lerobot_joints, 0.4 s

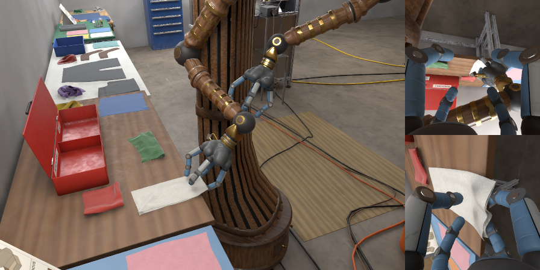R joints 7 -44 21 113 -27 -87 -21, -7 -547 878, -48 -51 -72, 86 -12 -49, 54, tips 0 -38 177, 36 0 177, 0 36 177, -36 0 177. L joints -20 79 -133 127 19 -42 16, 70 -237 1059, -28 -50 -82, 90 16 -40, 99, tips 0 59 179, 60 0 179, 0 -60 179, -60 0 179. Torso joints 622. Base. Camera 443 -1317 1599, -41 76 -51, 89 45 -3
{"right_j1.pos": 7.3, "right_j2.pos": -44.4, "right_j3.pos": 20.6, "right_j4.pos": 113.0, "right_j5.pos": -27.1, "right_j6.pos": -87.1, "right_j7.pos": -20.6, "right_grip.pos": 28, "right_thumb_x.pos": 0.0, "right_thumb_y.pos": -37.5, "right_thumb_z.pos": 177.3, "right_index_x.pos": 35.9, "right_index_y.pos": -0.2, "right_index_z.pos": 176.9, "right_middle_x.pos": 0.1, "right_middle_y.pos": 36.5, "right_middle_z.pos": 176.8, "right_ring_x.pos": -35.9, "right_ring_y.pos": -0.1, "right_ring_z.pos": 176.6, "left_j1.pos": -20.1, "left_j2.pos": 79.2, "left_j3.pos": -132.7, "left_j4.pos": 126.8, "left_j5.pos": 19.3, "left_j6.pos": -42.3, "left_j7.pos": 15.7, "left_grip.pos": 51, "left_thumb_x.pos": 0.0, "left_thumb_y.pos": 59.5, "left_thumb_z.pos": 179.2, "left_index_x.pos": 59.6, "left_index_y.pos": -0.2, "left_index_z.pos": 179.2, "left_middle_x.pos": 0.3, "left_middle_y.pos": -59.6, "left_middle_z.pos": 178.9, "left_ring_x.pos": -59.6, "left_ring_y.pos": -0.3, "left_ring_z.pos": 179.1, "t1.pos": 622.2, "forward.pos": 0.0, "left.pos": 0.0, "turn_left.pos": 0.0}

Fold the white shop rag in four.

{"right_j1.pos": 7.4, "right_j2.pos": -44.3, "right_j3.pos": 20.4, "right_j4.pos": 113.3, "right_j5.pos": -27.3, "right_j6.pos": -87.5, "right_j7.pos": -20.6, "right_grip.pos": 25, "right_thumb_x.pos": 0.0, "right_thumb_y.pos": -34.2, "right_thumb_z.pos": 178.6, "right_index_x.pos": 33.2, "right_index_y.pos": -0.2, "right_index_z.pos": 179.2, "right_middle_x.pos": 0.0, "right_middle_y.pos": 33.4, "right_middle_z.pos": 179.1, "right_ring_x.pos": -34.3, "right_ring_y.pos": -0.1, "right_ring_z.pos": 179.0, "left_j1.pos": -20.1, "left_j2.pos": 79.2, "left_j3.pos": -132.7, "left_j4.pos": 126.8, "left_j5.pos": 19.3, "left_j6.pos": -42.3, "left_j7.pos": 15.7, "left_grip.pos": 51, "left_thumb_x.pos": 0.0, "left_thumb_y.pos": 59.6, "left_thumb_z.pos": 179.2, "left_index_x.pos": 59.7, "left_index_y.pos": -0.2, "left_index_z.pos": 179.2, "left_middle_x.pos": 0.3, "left_middle_y.pos": -59.8, "left_middle_z.pos": 178.8, "left_ring_x.pos": -59.7, "left_ring_y.pos": -0.3, "left_ring_z.pos": 179.0, "t1.pos": 622.2, "forward.pos": 0.0, "left.pos": 0.0, "turn_left.pos": 0.0}
